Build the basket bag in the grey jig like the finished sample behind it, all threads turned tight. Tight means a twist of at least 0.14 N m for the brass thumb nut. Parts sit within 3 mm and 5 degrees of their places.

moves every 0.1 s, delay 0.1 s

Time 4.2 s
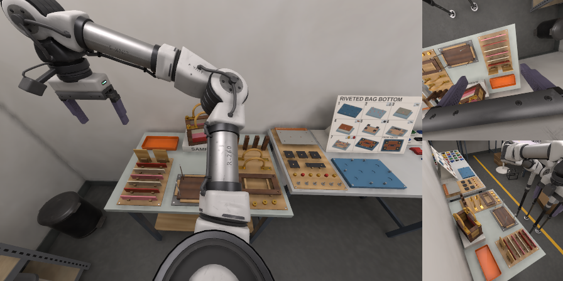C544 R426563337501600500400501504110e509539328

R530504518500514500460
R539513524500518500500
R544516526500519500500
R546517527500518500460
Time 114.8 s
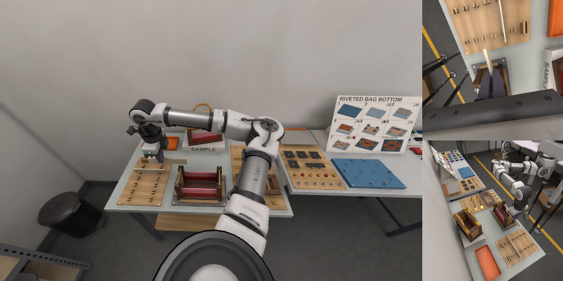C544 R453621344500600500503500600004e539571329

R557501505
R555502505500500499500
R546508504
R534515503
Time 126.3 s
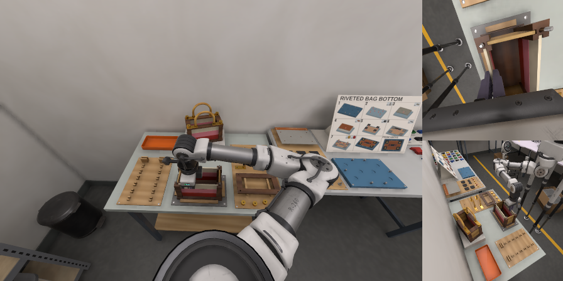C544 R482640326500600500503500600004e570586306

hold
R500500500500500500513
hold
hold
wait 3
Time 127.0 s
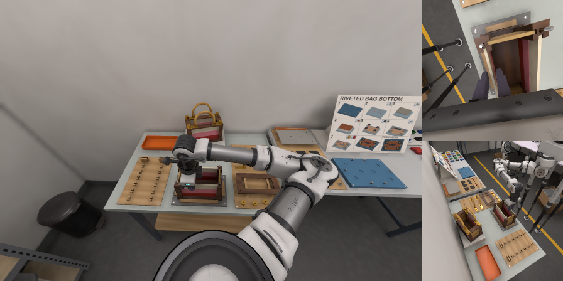C544 R482640326500600500503500600017e570586306

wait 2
R500489500
R503477500500500500525
R517471501
R533472502
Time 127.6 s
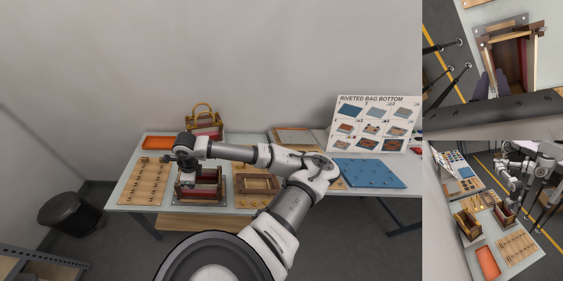C544 R482635326500600501503499600017e570583306

R546476502e529494459
R551482502e531487451
R554490503
R555497503e524486446
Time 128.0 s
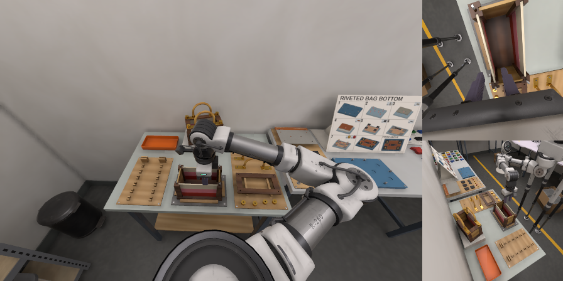C544 R499625327500600501503499600042e581579291

R554507503e520500449
R553514503
R549523503
R547529503
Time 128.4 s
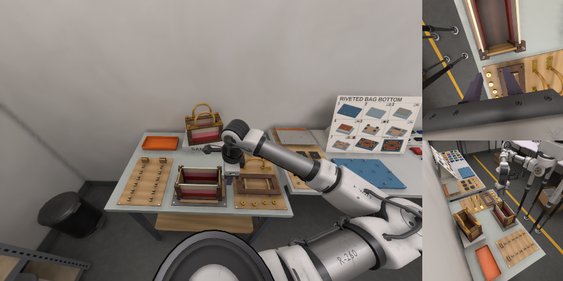C544 R523629328500600500503500600042e590580265

R544533503
R544533502
R541532502
R536530502
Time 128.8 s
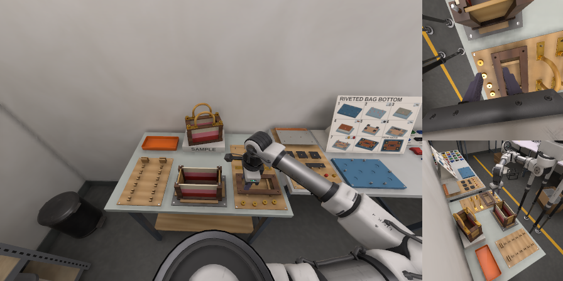C544 R539641329500600500503500600042e591585255

R524526501
R513521501
R504512501e499510498
Re499506501
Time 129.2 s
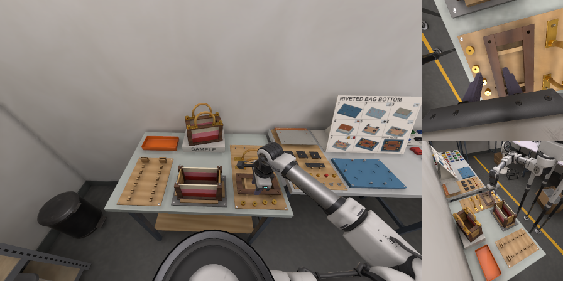C544 R550652329500600500503500600042e591589249

hold
R500499500
R500501500
R501507502
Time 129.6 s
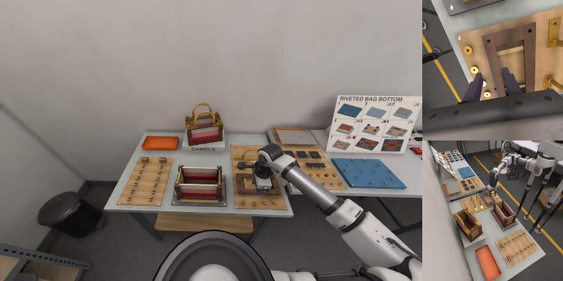C544 R550652329500600500503500600042e591590249

R501513505
R501518504
R501520502
R501519501
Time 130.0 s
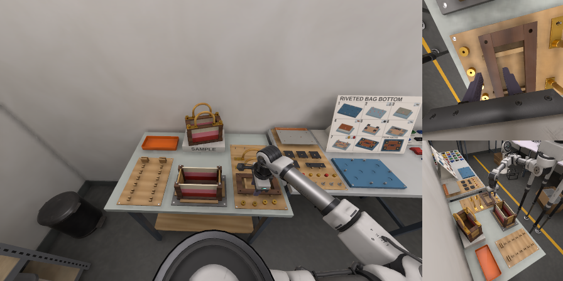C544 R551658331500600500503500600042e591593250

R500516500
R500509500
R500503500
R500500500
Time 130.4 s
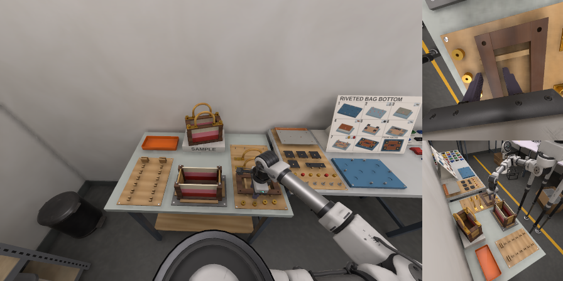C544 R551663331500600500503500600042e590595250

R500500500500500500460
R500500500500500500460
R500500500500500500460
hold
R500500500500500500471
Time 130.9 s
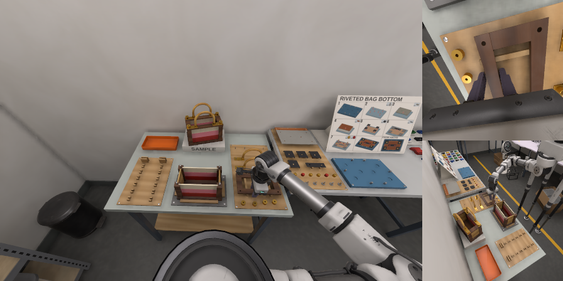C544 R551663331500600500503500600023e590595250

hold
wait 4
R499487500
R497473500
R489459499e502484505
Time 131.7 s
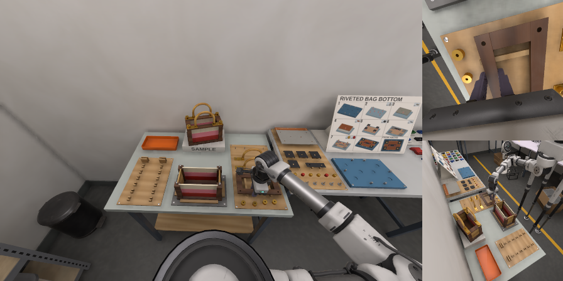C544 R550662331500600500503500600023e590594250

R480452498
R475447498
R472447498
R468451498
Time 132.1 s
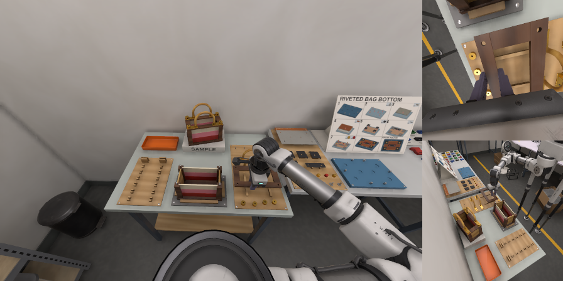C544 R544643330500600500503500600023e591586254

R462458497
R453472496
R446486496e491493542
R441496496
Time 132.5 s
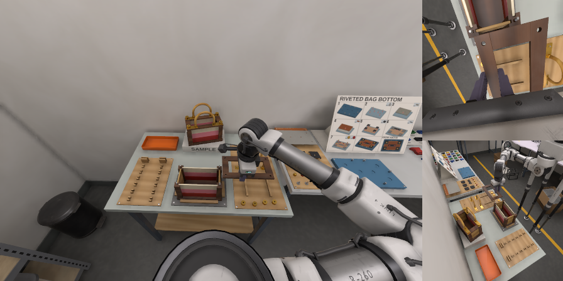C544 R529626329500600500503500600023e590577264

R440499496
R440501495
R441501495
R443502496
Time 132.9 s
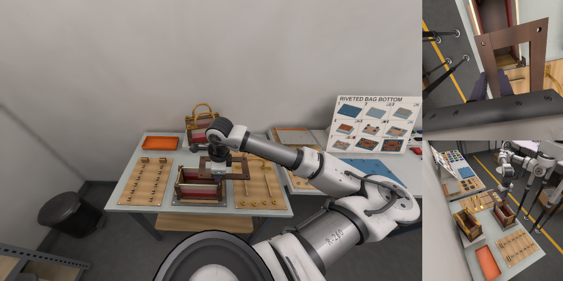C544 R501625327501600500503500600023e580574291

R447504497
R462510497
R479514498
R492511500500500501500
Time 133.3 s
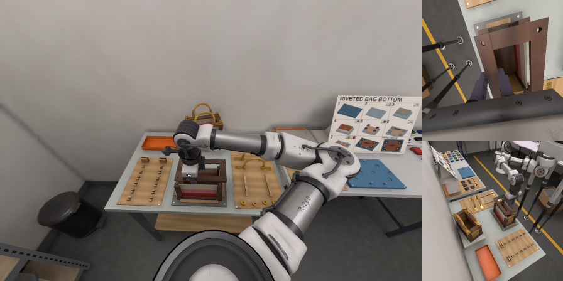C544 R484627326501600500503500600023e571572305

hold
hold
hold
R501501500
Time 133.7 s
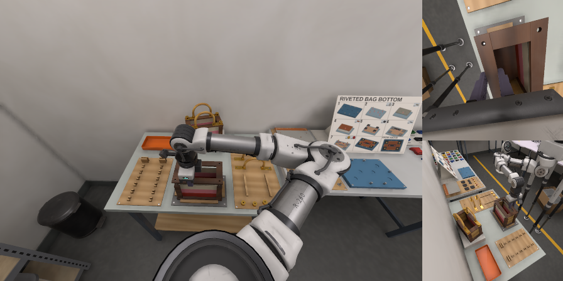C544 R482630326500600500503500600023e570574306

R501503500501500500500
R501505500
R500506500
R500506500
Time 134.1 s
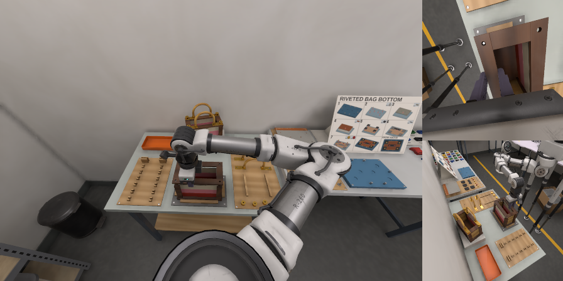C544 R482632326500600501503499600023e570575306

R500506500
R500506500
R500506500
R500506500
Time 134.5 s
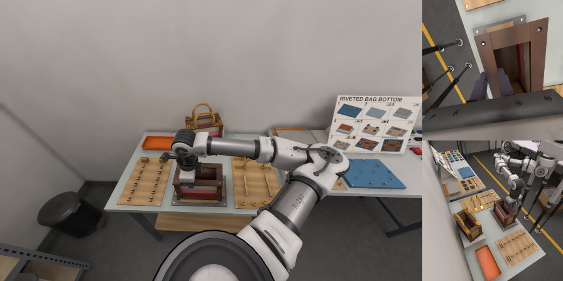C544 R482634326500600501503499600023e570576306

R500505500
R500505500e501506500
R500504500
hold
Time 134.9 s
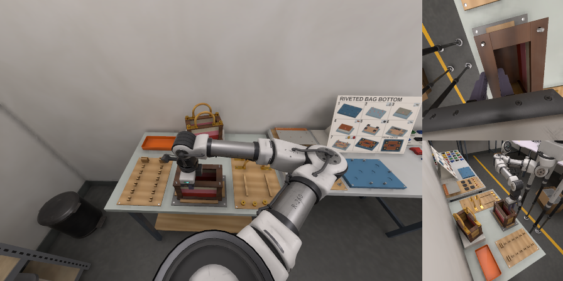C544 R482636326500600501503499600023e570577306

hold
R500500500500500500513
hold
hold
hold
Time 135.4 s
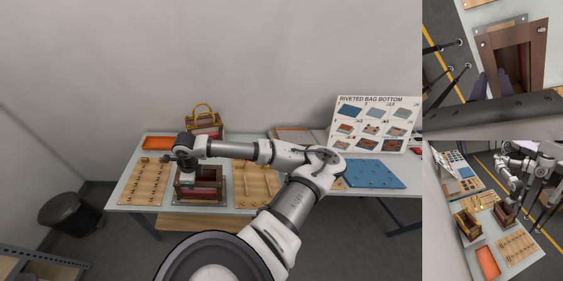C544 R482637326500600501503499600031e570578306

hold
hold
R501489500
R505478502500500500494
R520475511
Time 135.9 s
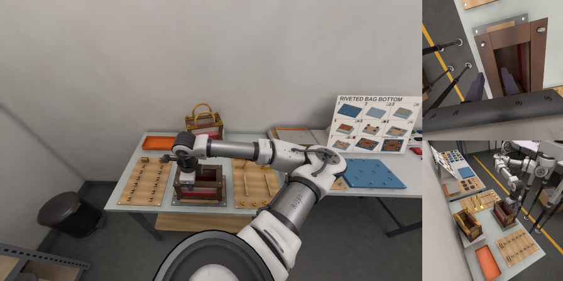C544 R482635326500600501503499600036e570577306

R535479520
R546485525
R549489527
R550494528
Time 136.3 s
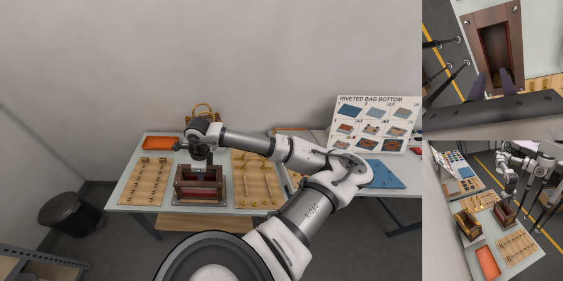C544 R494626332500600501503499600030e577573297

R550498528e514504474
R550501528e512506477
R550502528e510506480
R550506528
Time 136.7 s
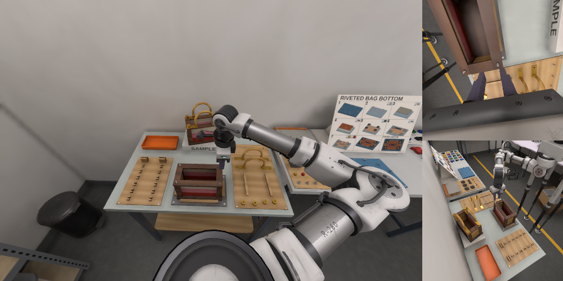C544 R514624344500600500503500600030e583573286

R549512527
R549515527
R548514527
R546514526
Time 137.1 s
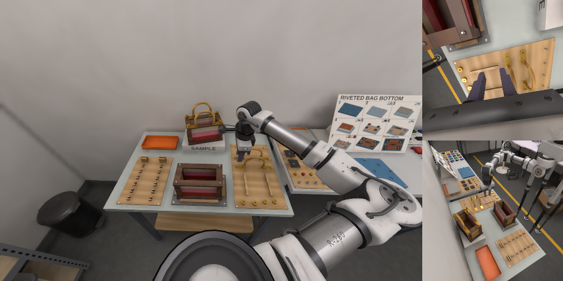C544 R537629356500600500503500600030e586576280

R542514524
R529516516
R516517509
R505512503
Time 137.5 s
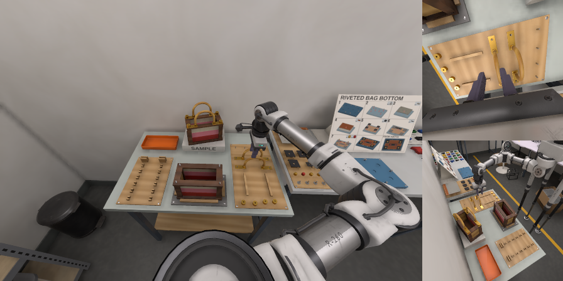C544 R552635364500600500503500600030e585579281

hold
hold
hold
hold
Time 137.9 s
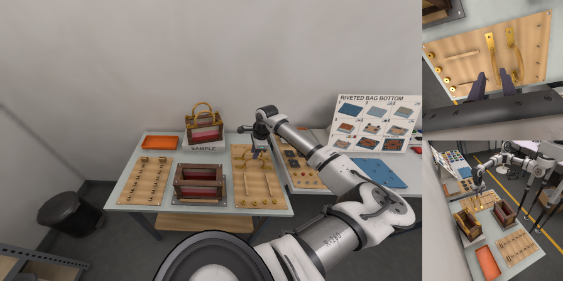C544 R553637365500600500503500600030e586580281

R501507503
R502515505
R501521504
R500522502
R500520500
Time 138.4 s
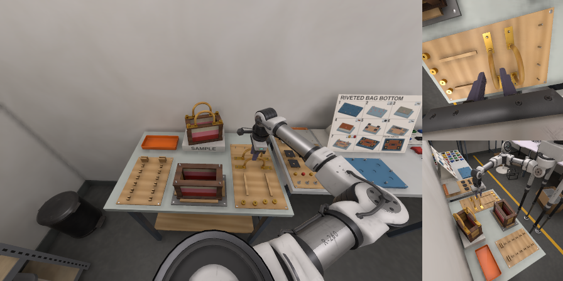C544 R553642366500600500503500600030e585582281

R500516500
R500510500
hold
hold
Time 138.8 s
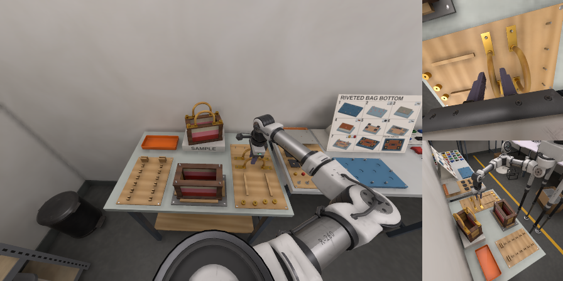C544 R553649366500600500503500600030e585585282

R500500500500500500470
hold
hold
hold
hold
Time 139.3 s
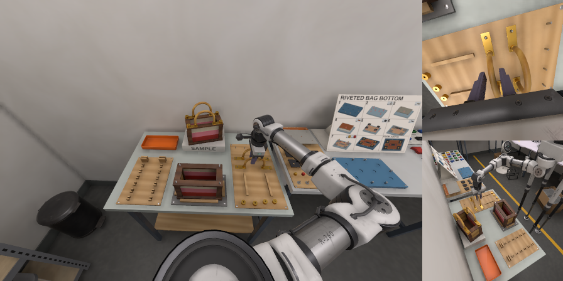C544 R553649366500600500503500600020e585585282

hold
hold
hold
R500488500
R498474500
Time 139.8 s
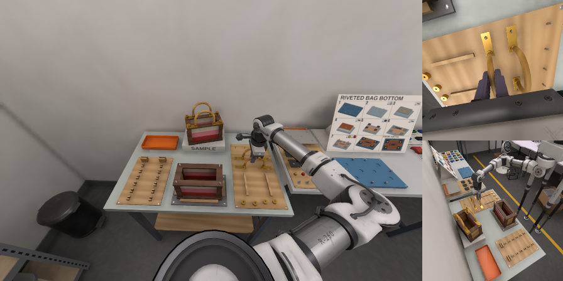C544 R553649366500600500503500600011e585585282

R488462496
R474459492
R464459490
R458461489
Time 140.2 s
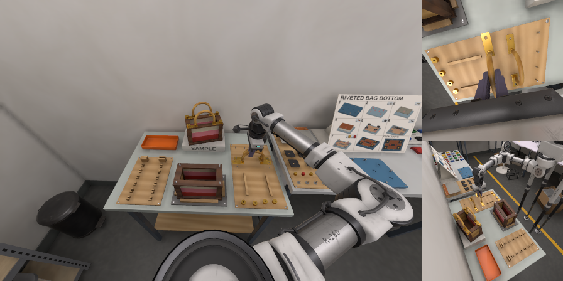C544 R544632364500600500503500600011e585576283

R456463488e494484512
R455464487
R454466487
R453468486
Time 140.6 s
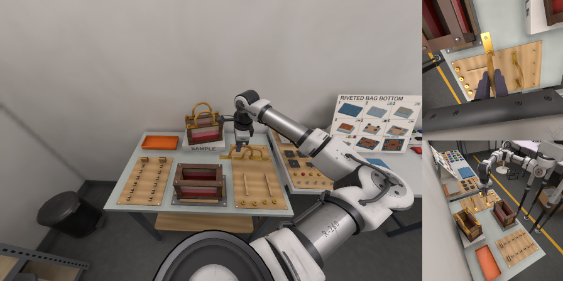C544 R529619359500600500503499600011e583571287

R450475486
R448482485
R445491485
R444496485
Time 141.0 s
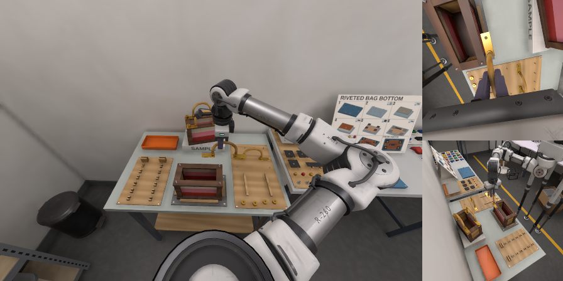C544 R505609353500600501503499600011e575563297

R446500485
R451502486
R465508490
R481513494
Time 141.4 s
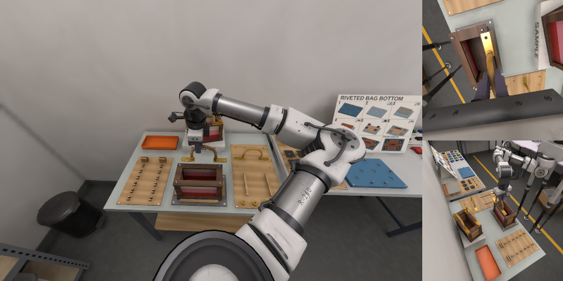C544 R486610347501600501503499600011e566560308

R493510498
hold
R500500500
hold
hold
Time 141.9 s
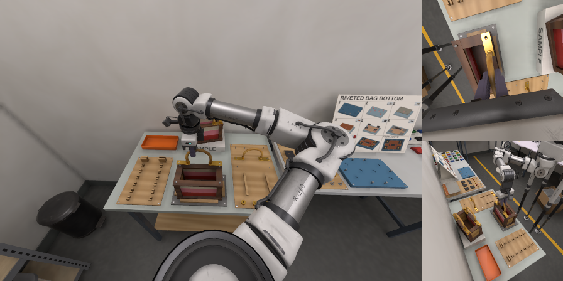C544 R484613347500600501503499600011e565561309

R501502500500499500500
R502504499
R501506499
R501506500
R500506500
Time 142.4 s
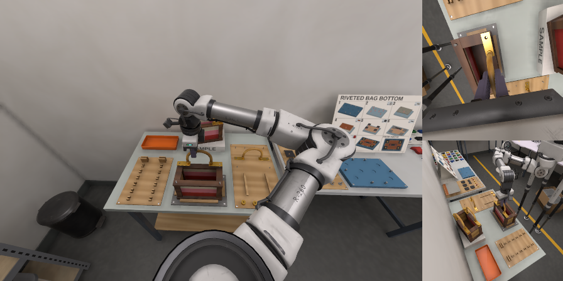C544 R484614346500600501503499600011e566562309

R500506500
R500506500
R500506500
R500504500
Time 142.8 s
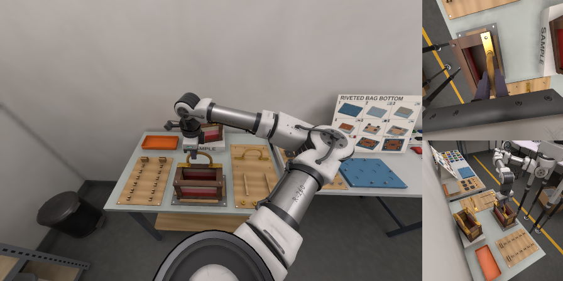C544 R484617346500600501503499600011e566564309

R500502500
R500500500
hold
hold
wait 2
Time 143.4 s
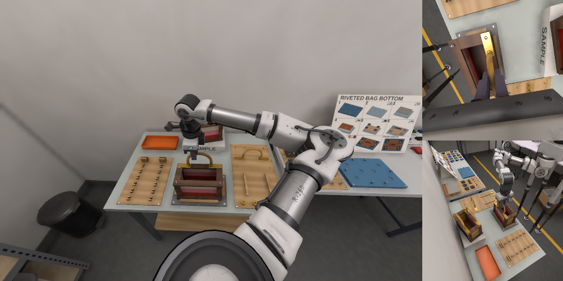C544 R484618346500600501503499600011e566564309

hold
R500500500500500500513
hold
hold
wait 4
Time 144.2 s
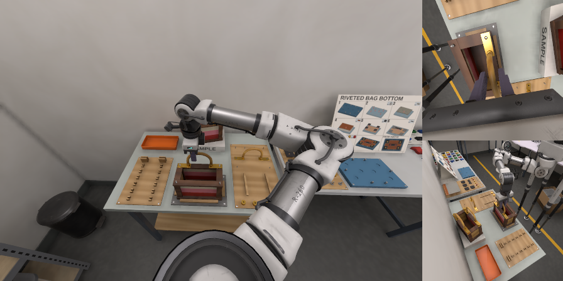C544 R484618346500600501503499600024e566564309

hold
R500489500
R501477501500500500506
R509469505
R520470510
